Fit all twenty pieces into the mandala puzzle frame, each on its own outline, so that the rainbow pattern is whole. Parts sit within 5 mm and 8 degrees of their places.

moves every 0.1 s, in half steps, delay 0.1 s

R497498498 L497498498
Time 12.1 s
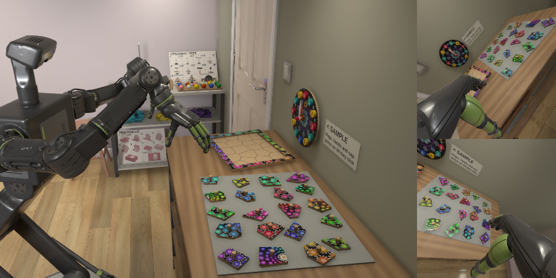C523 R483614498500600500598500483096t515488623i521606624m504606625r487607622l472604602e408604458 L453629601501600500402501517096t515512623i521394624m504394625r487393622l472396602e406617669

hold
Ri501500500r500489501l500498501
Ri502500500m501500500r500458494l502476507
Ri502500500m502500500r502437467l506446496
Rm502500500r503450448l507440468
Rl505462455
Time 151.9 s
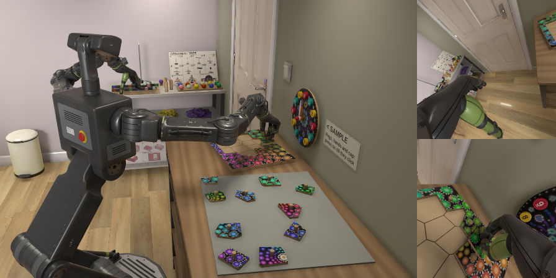C523 R565668642500600500577500564007t515536624i523558625m506557625r490541559l479541554e513627558 L400629701500600501436501423096t515512623i521394624m504394625r487393622l472396602e318618694

R477502589501478498500
R482508568501484498500
R488514545503488500500
R493520524
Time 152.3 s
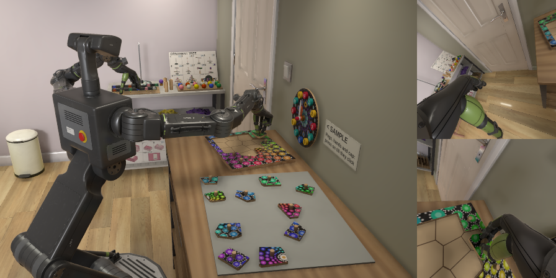C523 R560669662500600500565500576007t515536624i523558625m506557625r490541559l479541554e509627576 L400629701500600501436501423096t515512623i521394624m504394625r487393622l472396602e318618694

R497524508500498500500
R497522500
R500512497
hold
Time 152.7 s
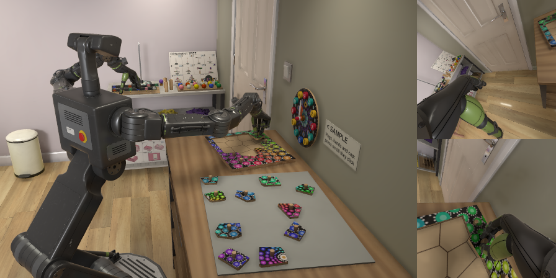C523 R559675666500600500562500578007t515536624i523558625m506557625r490541559l479541554e508630580 L400629701500600501436501423096t515512623i521394624m504394625r487393622l472396602e318618694

R500498497
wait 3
R501498496
hold
R499498494
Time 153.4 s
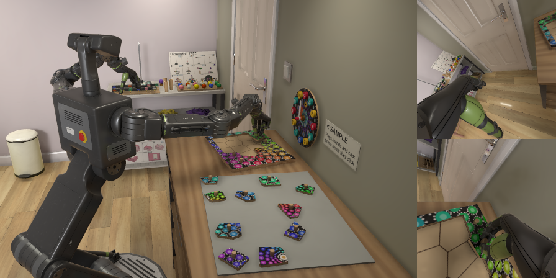C523 R559675666500600500562500578007t515536624i523558625m506557625r490541559l479541554e508630580 L400629701500600500436501423096t515512623i521394624m504394625r487393622l472396602e318618694

hold
hold
hold
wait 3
R498500499500494500500
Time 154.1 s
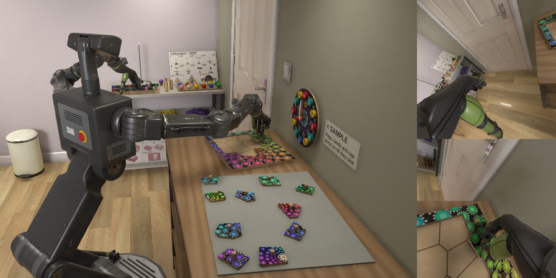C523 R560675665500600500562500578007t515536624i523558625m506557625r490541559l479541554e508630579 L400629701500600500436501423096t515512623i521394624m504394625r487393622l472396602e318618694

R500504500500492500500
R500508500500494500500
R498508499
R498508496
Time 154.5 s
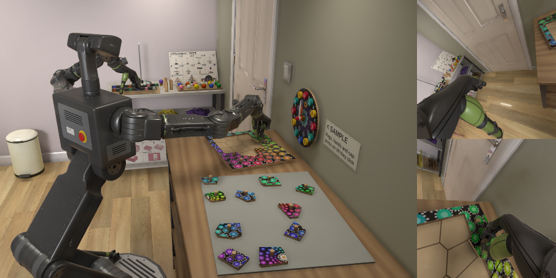C523 R560676666500600500559500581007t515536624i523558625m506557625r490541559l479541554e507630580 L400629701500600501436501423096t515512623i521394624m504394625r487393622l472396602e318618694

R500508497
R503506500
R506504502
R506500502
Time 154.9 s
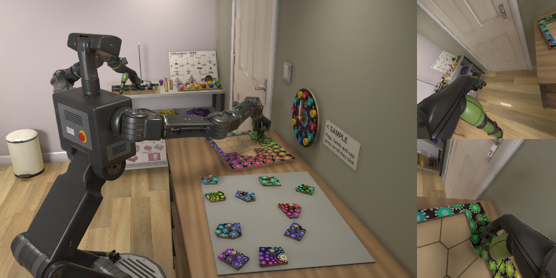C523 R560679666500600500559500581007t515536624i523558625m506557625r490541559l479541554e507631581 L400629701500600501436501423096t515512623i521394624m504394625r487393622l472396602e318618694

R503500502
hold
R501500498
hold
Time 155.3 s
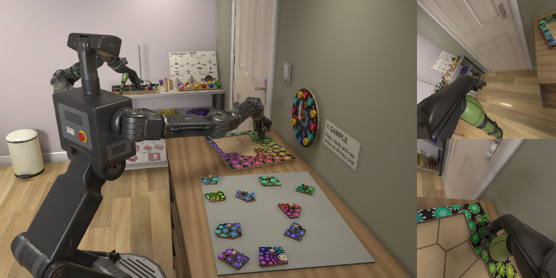C523 R561679667500600500559500581007t515535624i523558625m506557625r490541559l479541554e506631583 L400629701500600501436501423096t515512623i521394624m504394625r487393622l472396602e318618694

hold
Rt499503499i500500501
Rt500501500i500500501m500499500
Rt500499500i500501500m500501500
Rt500497500i500503499m500504500
Rt500495500i500505499m500506500
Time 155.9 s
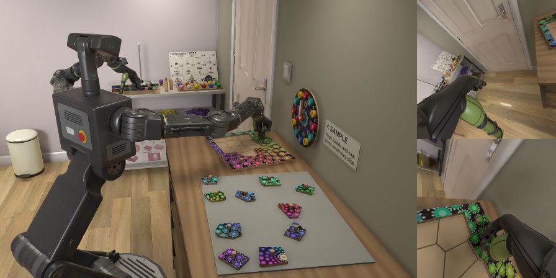C523 R561679667500600500559500581009t516534624i523558625m506557625r490541559l479541554e506631583 L400629701500600500436501423096t515512623i521394624m504394625r487393622l472396602e318618694

Rt500493500i500507500m500508500r500500502l500499502
Rt500495500m500506501l500500503
Ri500503501m500504501
R498496496r500500502l500500502
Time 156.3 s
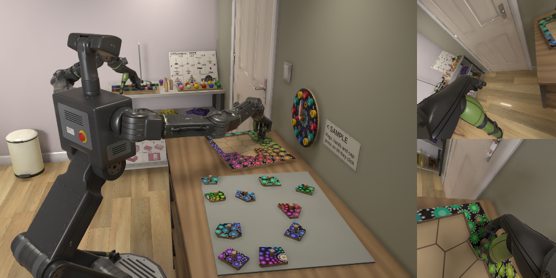C523 R561679667500600500559500581023t515527624i523565625m506565625r490541561l478541556e506631583 L400629701500600500436501423096t515512623i521394624m504394625r487393622l472396602e318618694

R498488496i500501500l500500502
R498476496r499500502
R499464487r499500502l500499501
R500456473501498498500r500500502e516482467
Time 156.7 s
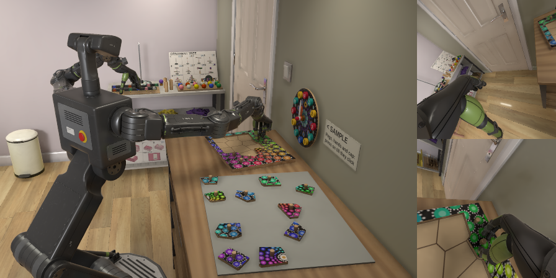C523 R561677666500600500559500581024t515527624i523566625m506566625r490541563l478541558e507630582 L400629701500600501436501423096t515512623i521394624m504394625r487393622l472396602e318618694

R502460448500496500500l500499501e522482442
R504470422500492500500r500499501
R506480394502490501500r500499501l501500501
R506488374500488503500r500499501
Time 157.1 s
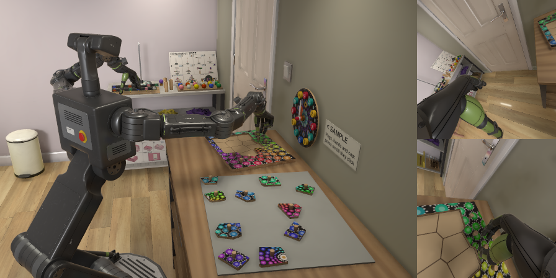C523 R562670656501600500557500582025t515527624i523567625m506566625r490541565l478540559e511628570 L400629701500600500436501423096t515512623i521394624m504394625r487393622l472396602e318618694

R506494367499488502500l501500501
R506496367500488500500
R506498367502488501500
R506498367500488503500
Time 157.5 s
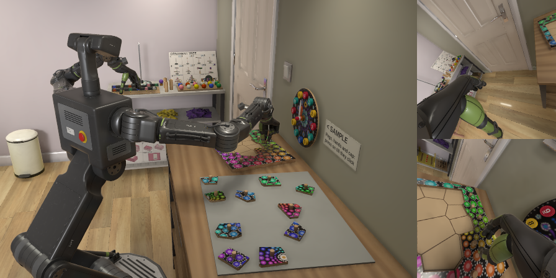C523 R564668625501600500548499588025t515527624i523567625m506566625r490540566l479539560e512629537 L400629700500600501436501423096t515512623i521394624m504394625r487393622l472396602e318618694

R506498367499488502500
R505498369499488502500
R505498369499488502500
R506498370500488500500
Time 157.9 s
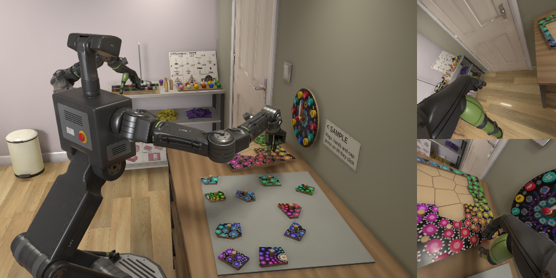C523 R565668597500600500540500591025t515527624i523567625m506566625r490540566l479539560e506626517 L400629700500600501436501423096t515512623i521394624m504394625r487393622l472396602e318618694

R507498368500488500500
R506496367500488500500
R505496369499488502500
R506496367499488502500
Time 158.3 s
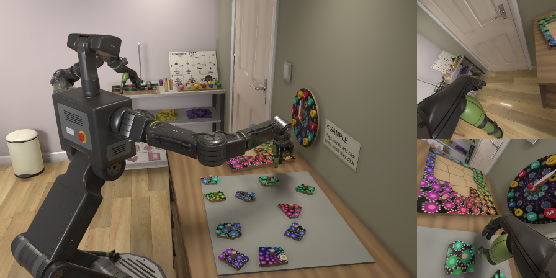C523 R567668572500600500533499594025t515527624i523567625m506566625r490540566l479539560e500622506 L400629700500600501436501423096t515512623i521394624m504394625r487393622l472396602e318618694

R505498369500488500500
R505498371500488500500
R504498376500488500500
R504498383498490499500
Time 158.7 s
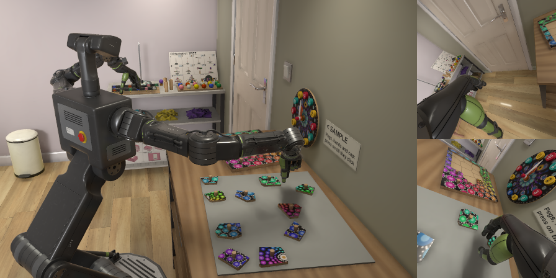C523 R569668544500600501525499597025t515527624i523567625m506566625r490540566l479539560e495617499 L400629700500600501436501423096t515512623i521394624m504394625r487393622l472396602e318618694

R504498405498490499500
R500502427499492502500
R499504453
R500504473498498499500
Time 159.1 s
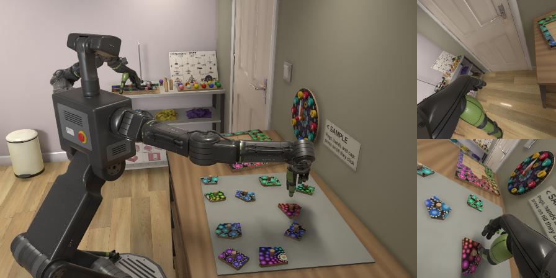C523 R570669521500600501518499598025t515527624i523567625m506566625r490540566l479539560e496619501 L400629700500600501436501423096t515512623i521394624m504394625r487393622l472396602e318618694

R499506487498498499500
R498506496
hold
R499500502
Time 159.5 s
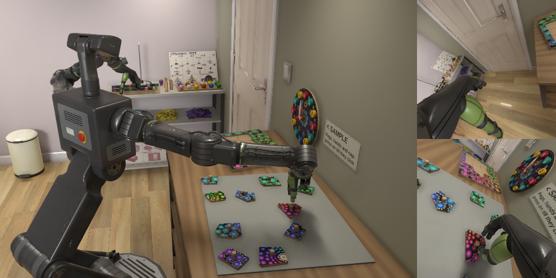C523 R570670518500600500517500599025t515527624i523567625m506566625r490540566l479539560e497619501 L400629700500600501436501423096t515512623i521394624m504394625r487393622l472396602e318618694

hold
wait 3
R498496503
R497496505
hold
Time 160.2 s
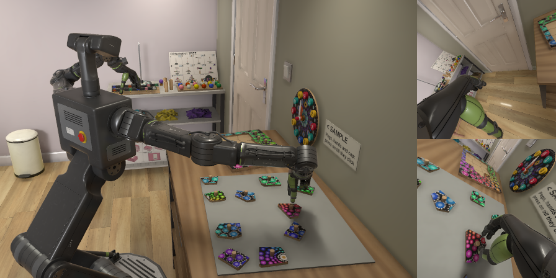C523 R571671518500600500517500599025t515527624i523567625m506566625r490540566l479539560e497619502 L400629700500600501436501423096t515512623i521394624m504394625r487393622l472396602e318618694

hold
hold
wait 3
R497508500
R498520499
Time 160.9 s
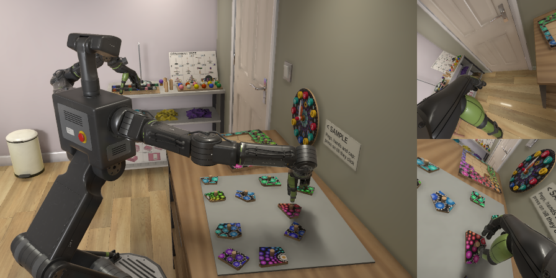C523 R570671519500600500517500599025t515527624i523567625m506566625r490540566l479539560e496619501 L400629700500600501436501423096t515512623i521394624m504394625r487393622l472396602e318618694

R498532499
R498538499
R497532500
R499522502
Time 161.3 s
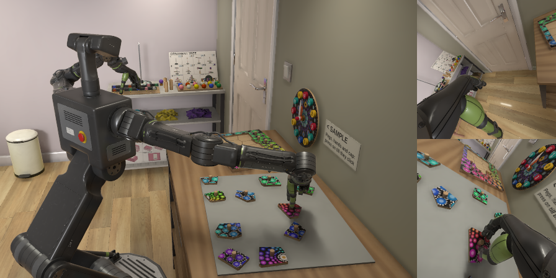C523 R570678518500600500517500598025t515527624i523567625m506566625r490540566l479539560e497620502 L400629700500600501436501423096t515512623i521394624m504394625r487393622l472396602e318618694

hold
hold
R497498500
hold
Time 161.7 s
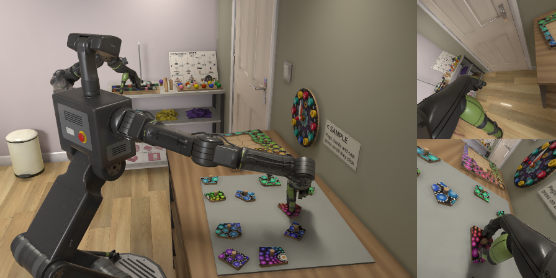C523 R570680519500600500517500599025t515527624i523567625m506566625r490540566l479539560e497621502 L400629700500600501436501423096t515512623i521394624m504394625r487393622l472396602e318618694

hold
Rt500505501i500496501m500495500
Rt500510501i500490501
Rt499507500i500492500m500494500
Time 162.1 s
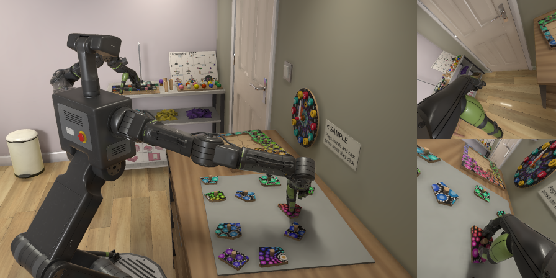C523 R570681519500600500517500599020t516529625i524565626m506564626r490540566l479539560e497621502 L400629700500600501436501423096t515512623i521394624m504394625r487393622l472396602e318618694

Rt500506499i500494499m500494499
Rt500504499i500497499m500498499l500500499
Rt500505498i500497499m500499499r500500498l500500498
R497494500r500500497l500500497
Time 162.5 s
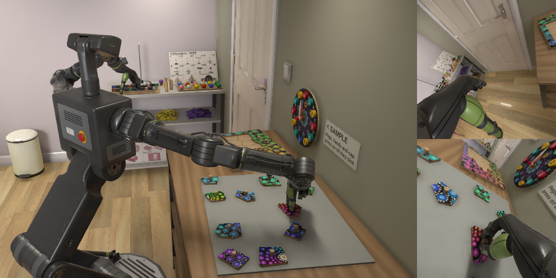C523 R570681518500600500517500599008t515535624i524558625m506559625r490540566l479540559e497621502 L400629700500600501436501423096t515512623i521394624m504394625r487393622l472396602e318618694

R497486500t500504499r500500497
R499474502i499497499r500500497l500500498
R501460513500504500500r500501498l500500498
R500452527500508500500t501503499
